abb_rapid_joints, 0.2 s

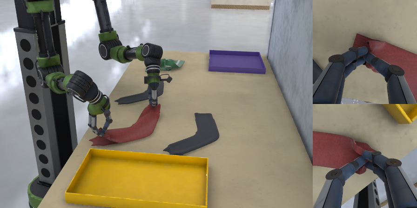R joints 34 -2 111 42 -107 99, 417 -361 857, 1 0 -100, -50 -87 -1, 0, tips 0 -6 145, 12 4 146, -12 5 147. L joints -27 10 97 22 -74 145, 507 -42 859, 0 0 -100, 47 -88 0, 0, tips 0 6 145, 12 -3 146, -12 -6 147. Torso joints 638. Base. Camera 1097 -1425 1571, -35 83 -43, 92 38 0
T_ROB_R: MoveAbsJ [33.9,-2.0,111.2,42.4,-106.7,99.3], vmax, fine, tool0;
T_ROB_R: g_MoveTo 0.0;
T_ROB_R: Set_thumb [0.0,-6.4,145.2];
T_ROB_R: Set_index [11.5,3.7,146.4];
T_ROB_R: Set_middle [-11.5,5.2,147.2];
T_ROB_L: MoveAbsJ [-27.0,10.1,97.1,22.5,-74.0,145.2], vmax, fine, tool0;
T_ROB_L: g_MoveTo 0.0;
T_ROB_L: Set_thumb [0.0,6.1,144.7];
T_ROB_L: Set_index [11.5,-3.1,146.3];
T_ROB_L: Set_middle [-11.5,-5.7,147.1];
Set_torso [638.2];
Set_base [0.0,0.0,0.0];

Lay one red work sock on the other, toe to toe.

T_ROB_R: MoveAbsJ [34.7,-4.3,108.5,41.7,-104.2,95.4], vmax, fine, tool0;
T_ROB_R: g_MoveTo 0.3;
T_ROB_R: Set_thumb [0.0,17.4,131.7];
T_ROB_R: Set_index [11.5,-13.0,137.3];
T_ROB_R: Set_middle [-11.5,-15.1,136.7];
T_ROB_L: MoveAbsJ [-27.3,7.5,95.7,22.8,-70.2,143.9], vmax, fine, tool0;
T_ROB_L: g_MoveTo 0.5;
T_ROB_L: Set_thumb [0.0,-16.5,131.5];
T_ROB_L: Set_index [11.5,14.5,136.7];
T_ROB_L: Set_middle [-11.5,13.9,136.7];
Set_base [0.0,0.1,0.0];
